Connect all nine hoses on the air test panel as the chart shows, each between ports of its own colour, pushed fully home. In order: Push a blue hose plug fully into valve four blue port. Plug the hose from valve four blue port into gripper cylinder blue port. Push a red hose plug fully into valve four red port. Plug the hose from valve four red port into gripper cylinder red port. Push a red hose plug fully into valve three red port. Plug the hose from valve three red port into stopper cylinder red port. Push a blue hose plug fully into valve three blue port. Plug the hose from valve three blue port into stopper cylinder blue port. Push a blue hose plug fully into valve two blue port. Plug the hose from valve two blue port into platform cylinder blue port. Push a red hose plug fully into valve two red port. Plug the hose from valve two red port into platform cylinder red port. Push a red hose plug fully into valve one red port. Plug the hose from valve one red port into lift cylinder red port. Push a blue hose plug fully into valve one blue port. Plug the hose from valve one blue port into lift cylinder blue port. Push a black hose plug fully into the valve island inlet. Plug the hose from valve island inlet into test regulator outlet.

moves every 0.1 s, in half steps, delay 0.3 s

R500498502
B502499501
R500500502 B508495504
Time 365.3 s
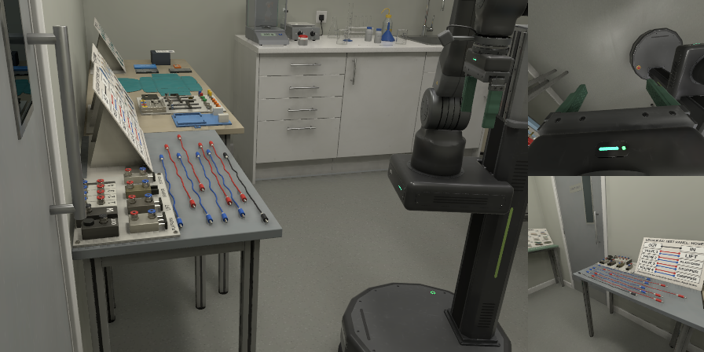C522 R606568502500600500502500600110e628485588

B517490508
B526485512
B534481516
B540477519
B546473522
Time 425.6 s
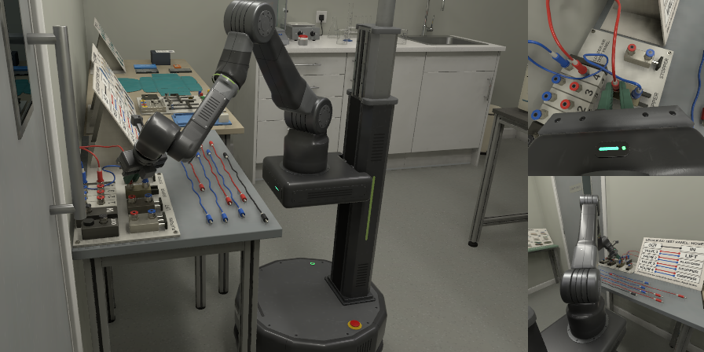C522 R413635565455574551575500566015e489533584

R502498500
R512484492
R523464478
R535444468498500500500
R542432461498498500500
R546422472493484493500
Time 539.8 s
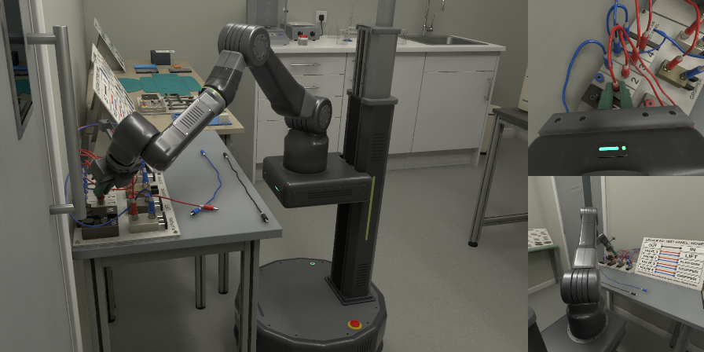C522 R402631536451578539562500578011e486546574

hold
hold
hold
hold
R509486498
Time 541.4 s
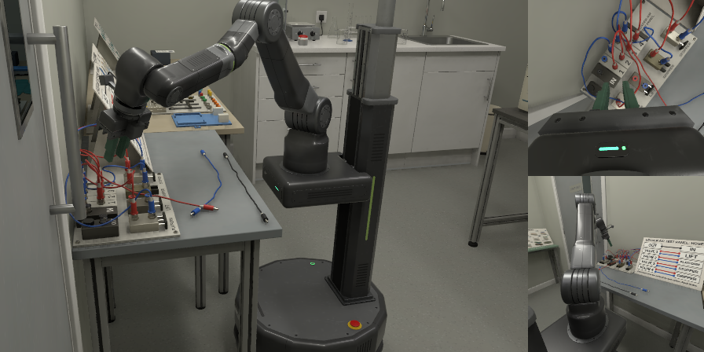C522 R416602529473595517552500585023e494528587

R581526566478480445500
R577530564478480443500
R571542554481480441500
R561560542485480442500
R549578530487478442500
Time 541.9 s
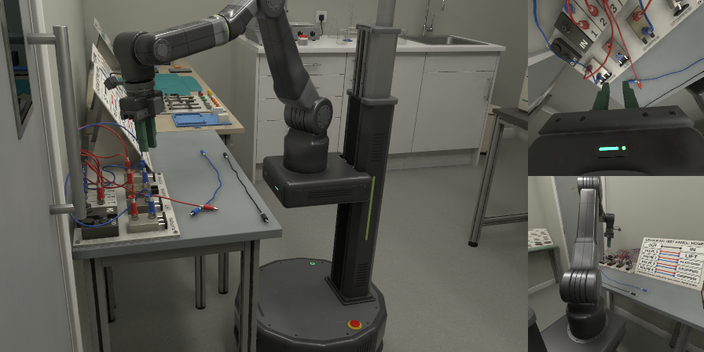C522 R436606544519598493535500594023e494518603

R541588520489478441500
R534582515492482447500
R526566511496486458500
R519540508497492475500
R509518506498496487500
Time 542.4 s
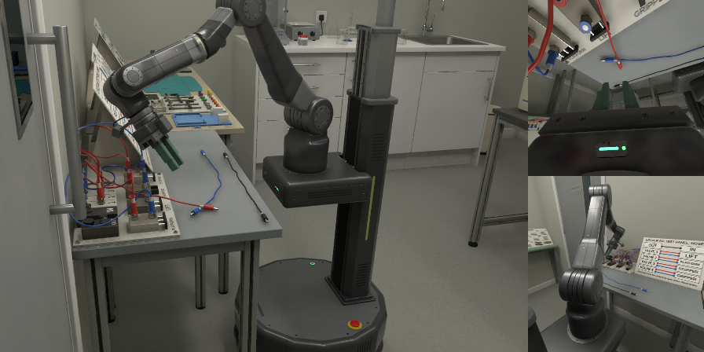C522 R449622552563577489517500598023e481527600

R504504503
hold
R502500502
hold
hold
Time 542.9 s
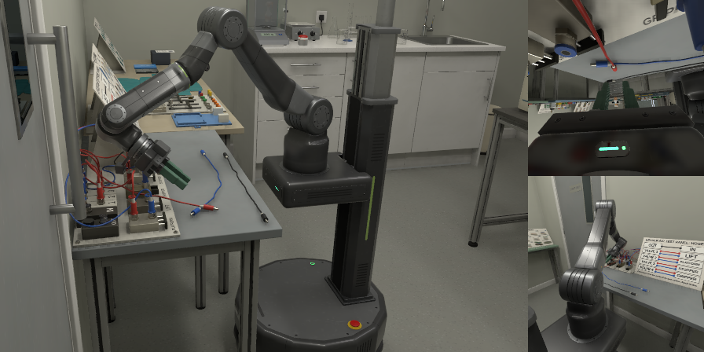C522 R452632553578562492510500599023e472538595

hold
R520512500501498504500
R542526496500494508500
R556536494500492510500
R556540494500494510500
R545538498500496508500
R533534500501496506500
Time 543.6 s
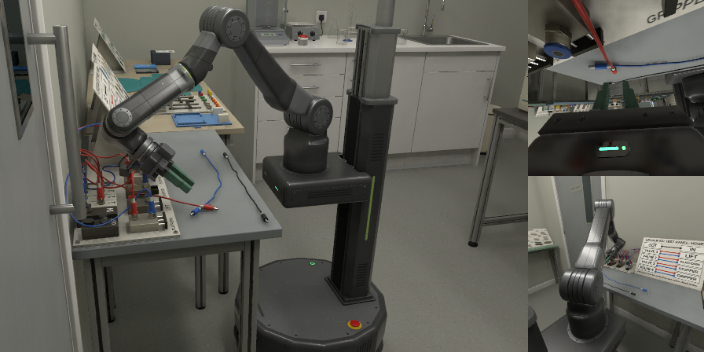C522 R457635553577564494508500600023e474537593

R520528500
R512522500
R506512501
R504504503
R502500502
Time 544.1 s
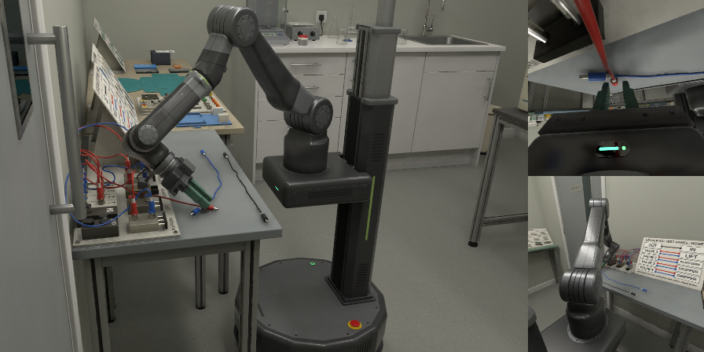C522 R467645551573569497504499600023e478537589

hold
hold
hold
R500498502500500500477
hold
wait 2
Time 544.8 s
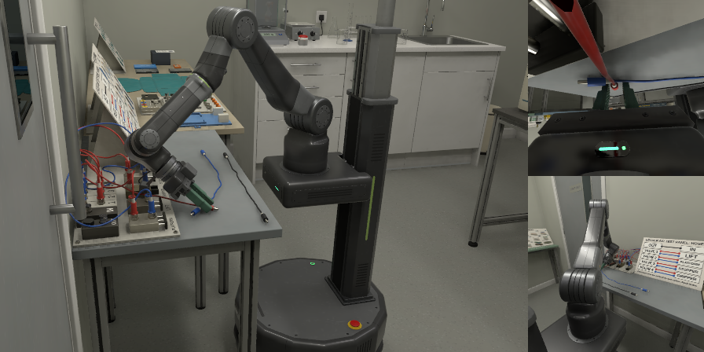C522 R468646551573569497504499600023e478537588

hold
hold
hold
hold
hold
hold
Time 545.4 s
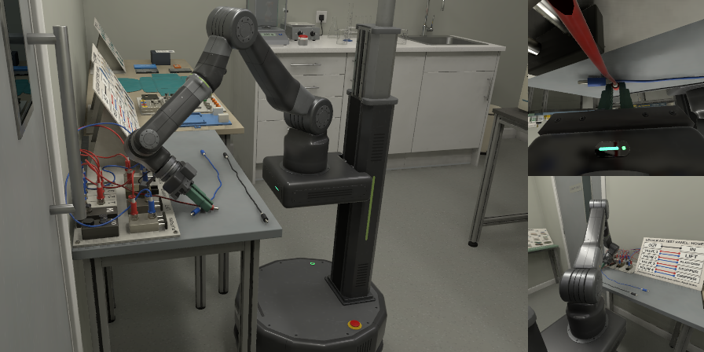C522 R467646551573569497504499600011e478537588

R502476502499502506500
R500454500499506514500
R494436499502514531500
R486432497505518546500
R475428493508522554500
R464428487509522557500
R456432485511522557500
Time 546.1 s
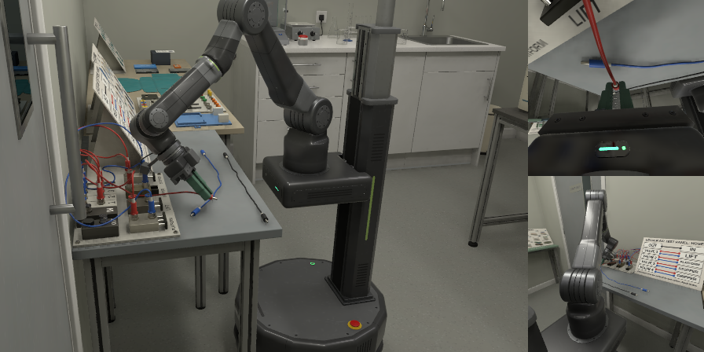C522 R466635551557582493513499599011e489524596

R452438485514524556500
R444450483518524554500
R436460482520522555500
R429472478522522555500
R423482477524524554500
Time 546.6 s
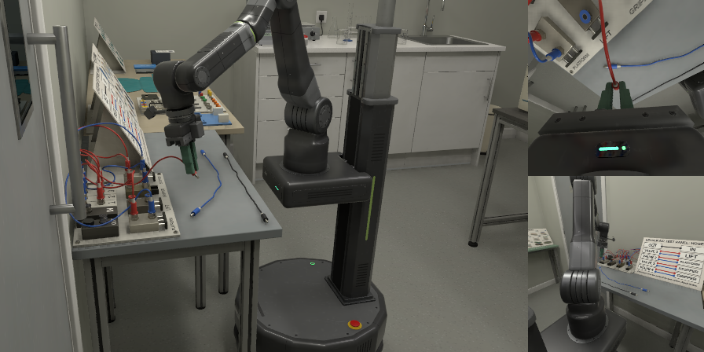C522 R454618547508600498535499594011e506513604

R421486477527524552500
R420488481529522550500
R425502488528520546500
R429520497525518537500
R446538508517512526500
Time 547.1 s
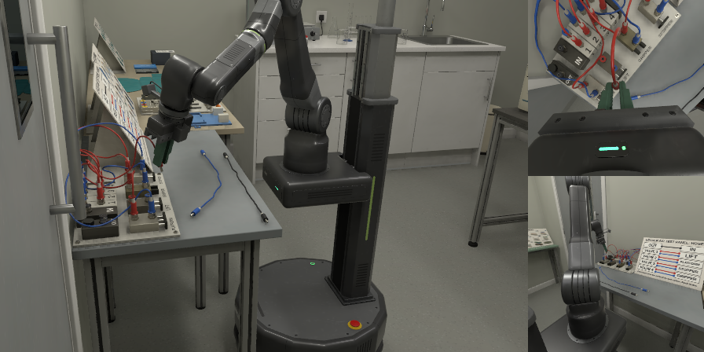C522 R434612541465591523554499584011e506519592

R464550518510506514500
R477552522505504507500
R484548517503502505500
R494538509
R499526504
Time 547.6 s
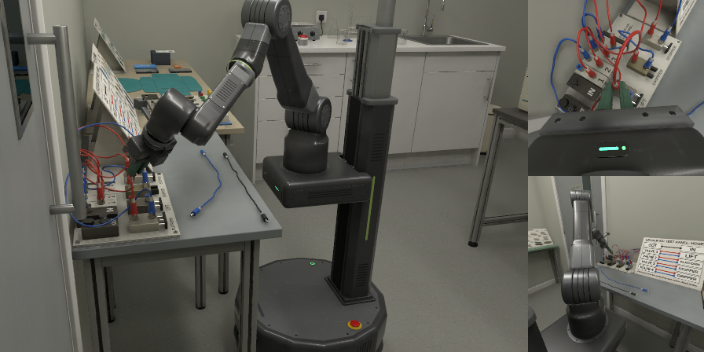C522 R421622542450577539562500578011e499530581

R502514502
R502506502
hold
hold
hold
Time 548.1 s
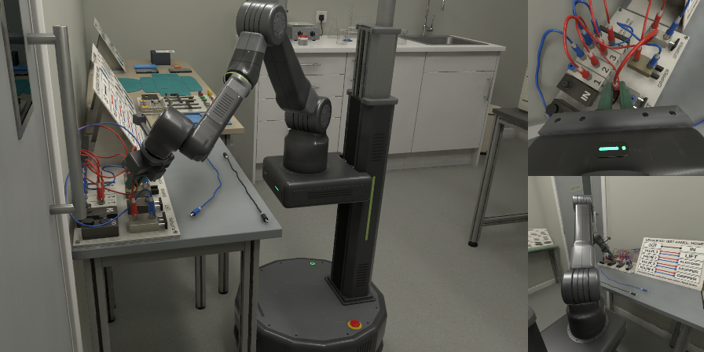C522 R420629543450576540562500578011e497533579

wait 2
R500502500
R500508500
R500510500
R500510502
R502512502
R502512502
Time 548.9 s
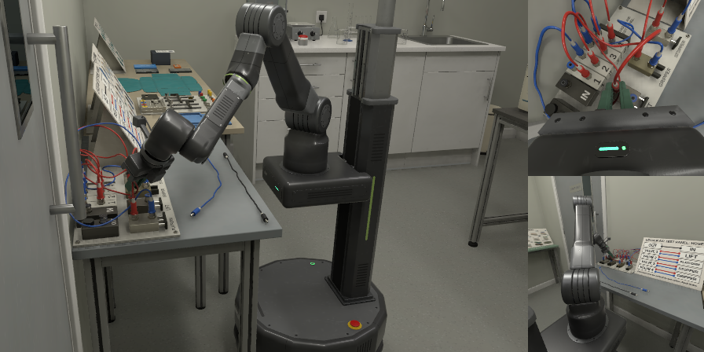C522 R420631543450576540562500578011e496534578

hold
hold
hold
hold
R502514502
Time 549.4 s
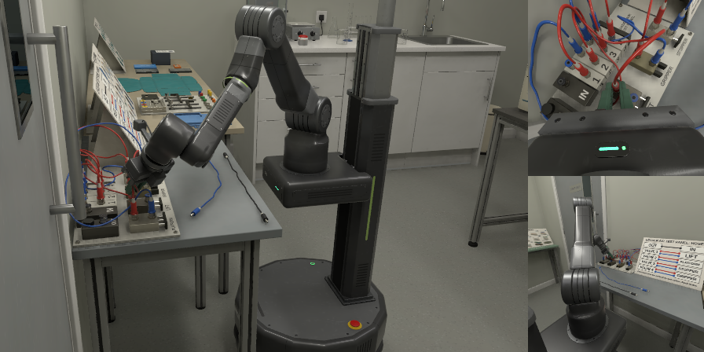C522 R420632543449576540562500578011e496535577

R502522502
R502530502
R502534502
R501536504
R501534504
R501522504
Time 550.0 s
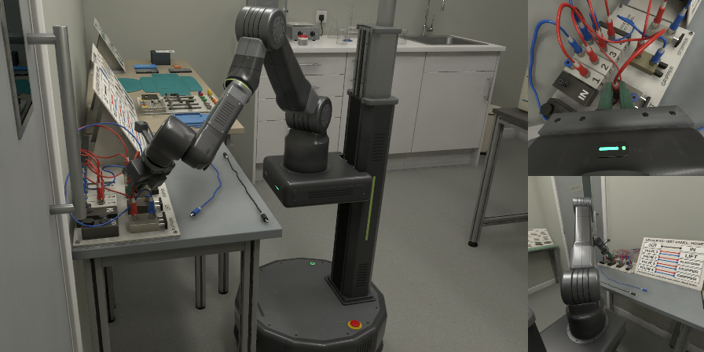C522 R420633543448575541562501578011e496536576

R501510504
R501508504
hold
hold
R504512503502500500500
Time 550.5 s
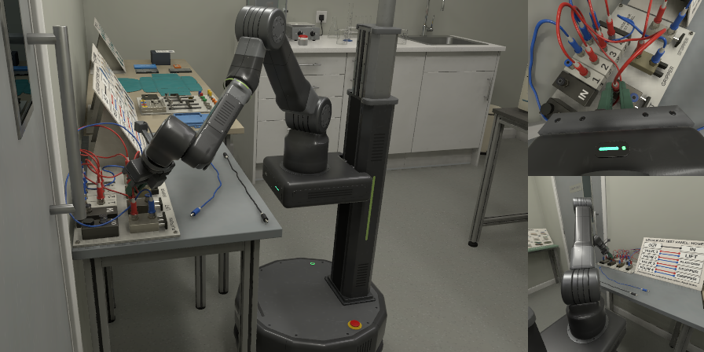C522 R420633543449576540562501578011e496536577

R504520501505500505500
R504528501
R504536503
R504538503
R502536502
R502522502
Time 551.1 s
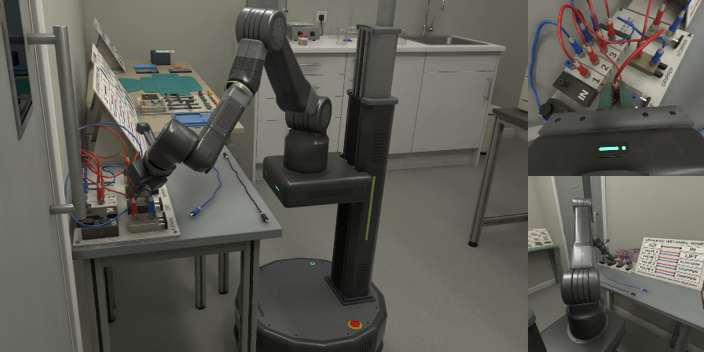C522 R420633543445572543562501578011e496537575

R502510502
R504506503
hold
hold
R501502504495500493500
